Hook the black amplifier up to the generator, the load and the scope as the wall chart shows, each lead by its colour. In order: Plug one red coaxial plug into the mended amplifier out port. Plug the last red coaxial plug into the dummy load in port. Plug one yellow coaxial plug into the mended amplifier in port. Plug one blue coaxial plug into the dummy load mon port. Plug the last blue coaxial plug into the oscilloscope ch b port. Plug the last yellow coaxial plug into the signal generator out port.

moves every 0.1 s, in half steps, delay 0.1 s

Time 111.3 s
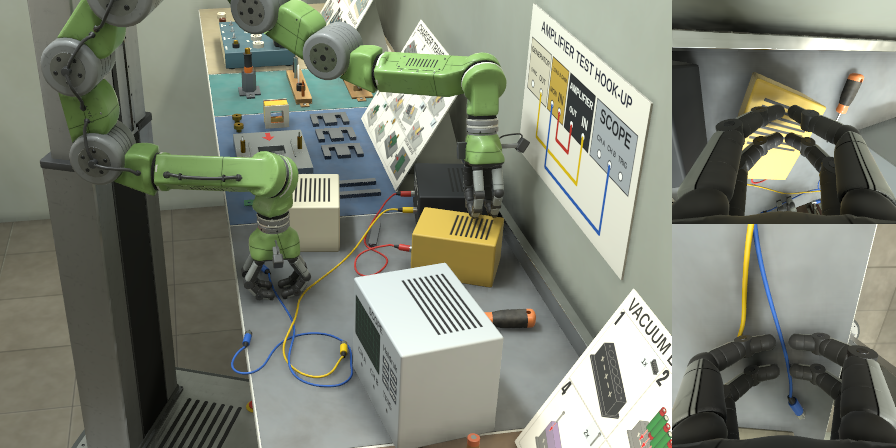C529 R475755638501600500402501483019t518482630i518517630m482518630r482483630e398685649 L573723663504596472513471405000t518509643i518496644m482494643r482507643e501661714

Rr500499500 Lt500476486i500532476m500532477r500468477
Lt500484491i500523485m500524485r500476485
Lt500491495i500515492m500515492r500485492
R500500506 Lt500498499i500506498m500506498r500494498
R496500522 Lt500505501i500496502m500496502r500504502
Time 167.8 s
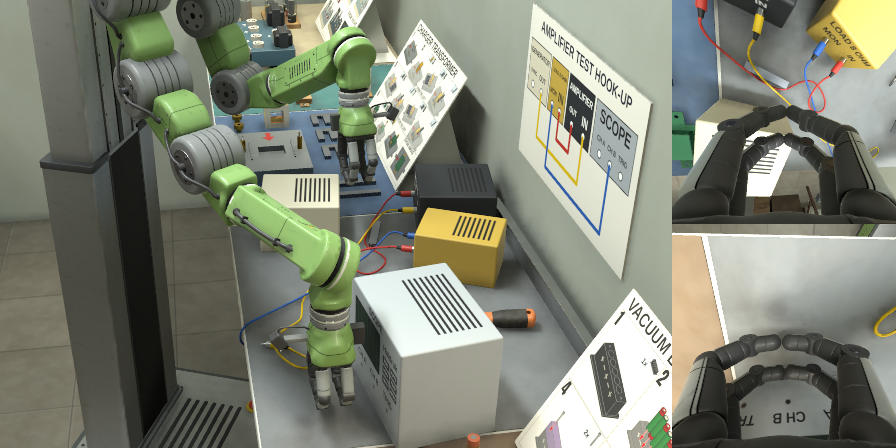C529 R501746551500600500479500598002t519490629i518507629m482509629r482492628e451670608 L514718687506598483530483406000t518507643i518497643m482495642r482506643e452689736

Rt500517488i500476481m500477482r500523482 Lt500481488i500528479m500527481r500472481
Rt500516488i500478481m500478482r500522482 Lt500488492i500520487m500519488r500481488
Rt500511492i500482486m500483487r500517487 Lt500494497i500511494m500510495r500489495
Rt499507495i500488491m500488492r500512492 Lt500501500i500502499m500501500r500499500
Rt499503498i500493496m500494496r500506496 Lt500505501i500495502m500495502r500505502
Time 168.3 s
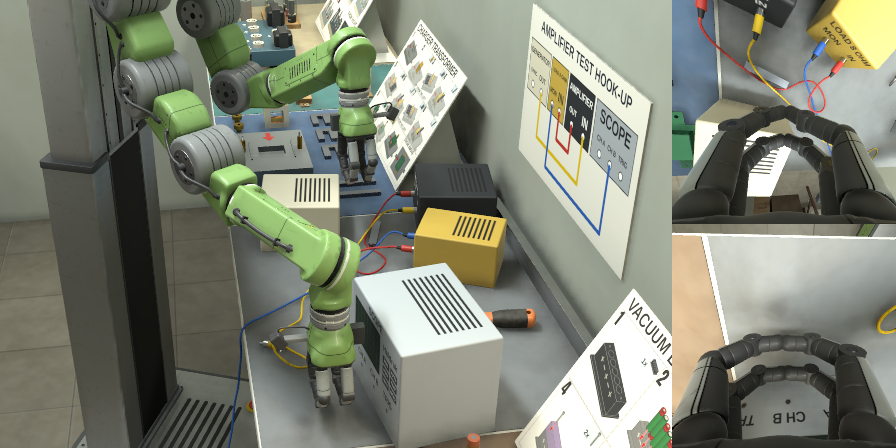C529 R501746551500600500479500598000t519494627i518504627m482506627r482495627e451670608 L514718687506598483530483406000t518507643i518496643m482495642r482506643e452689736

Rt500498501i500499500m500499500r500501500 Lt500505501m500495502
Rt500496502i500503502m500504502r500497502 Lt500503501m500497502r500503501
Ri500504502 Lt500488495i500517491m500517491r500483491
Ri500503501 Lt500475487i500533477m500533478r500467478
Rt500502499i500497499m500497499r500503499 Lt500472483i500537470m500537471r500463472
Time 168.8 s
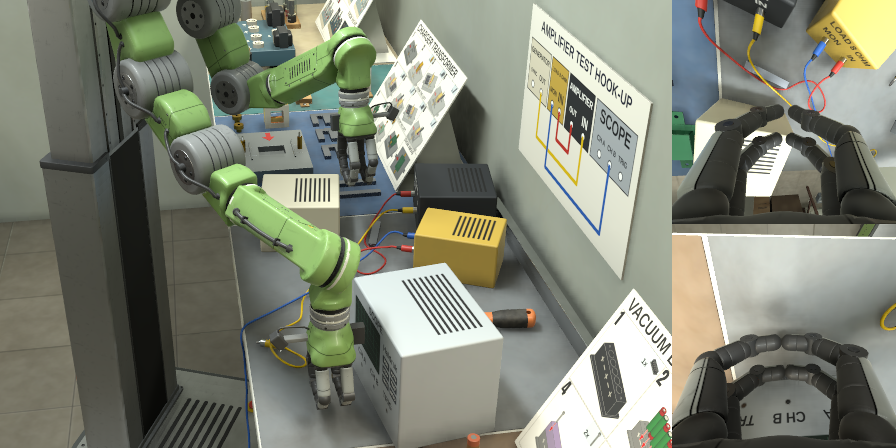C529 R501746551500600500479500598001t518490629i518507629m482509629r482493628e451670608 L514718687506598483530483406000t518508643i518496643m482495643r482506642e452689736

Rt500511494i500485490m500485491r500514491 Lt500479488i500529479m500529480r500471480
Rt500517488i500476481m500476482r500523482 Lt500486492i500521487m500520487r500480488
Lt500493496i500512493m500511494r500489494
Rt500510493i500484488m500484489r500516489 Lt500500499i500503499m500502499r500498499
Rt500505496i500490493m500490493r500510493 Lt500505502i500496503m500495503r500505503
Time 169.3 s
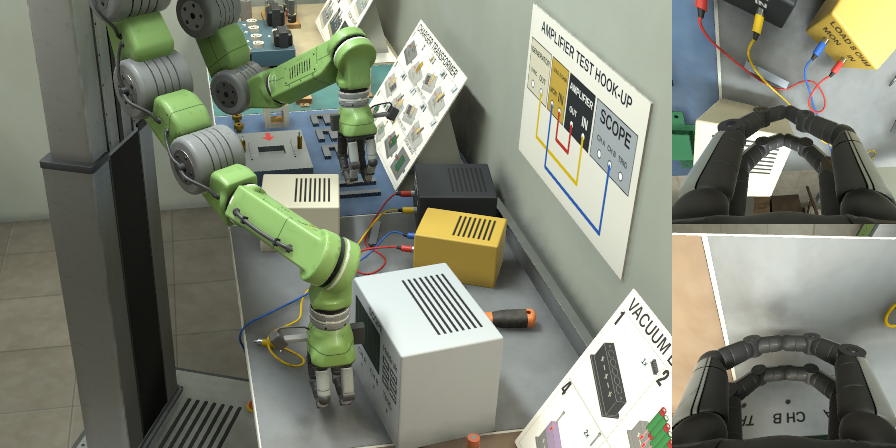C529 R501746551500600500479500598000t518494627i518504627m482506627r482495627e451670608 L514718687506598483530483406000t518507643i518496643m482495642r482506642e452689736

Rt500501499i500496497m500495497r500505497 Li500496502m500496502
Rt500497501i500502501m500502501r500498501 Lt500503501
Rt500496502i500504502m500503502r500497502 Lt500490495i500514492m500514492r500486493
Rr500497502 Lt500477487i500530479m500530480r500469480
Rt500501500i500499499m500498499r500502499 Lt500471482i500538470m500537471r500463471
